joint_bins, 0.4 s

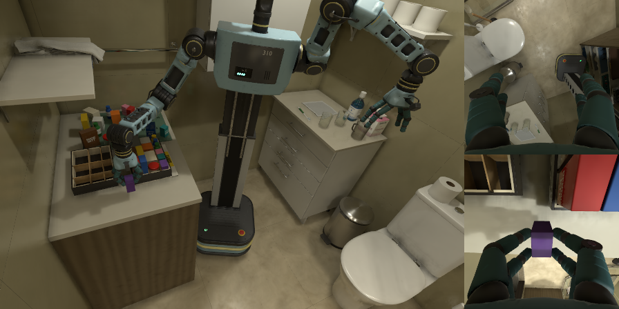R joints -5 27 16 91 27 -93 -131, 374 -455 100, 1 0 -100, -47 89 -1, 29, tips 19 -22 130, 19 23 131, -19 22 131, -19 -23 131. L joints 147 -14 119 115 -141 -65 16, 326 465 459, 0 0 -100, 0 -100 0, 112, tips 19 66 131, 19 -66 131, -19 -66 131, -19 66 131. Torso joints 919. Base. Camera 1070 -127 863, -77 8 -64, -1 99 13

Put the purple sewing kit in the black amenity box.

109 148 164 122 151 125 100 32 128 128 128 128 128 128 128 128 128 128 128 128 128 128 128 128 128 128 128 255 128 128 128 128 128 128 128 128 128 128 128 128 128 128 128 128
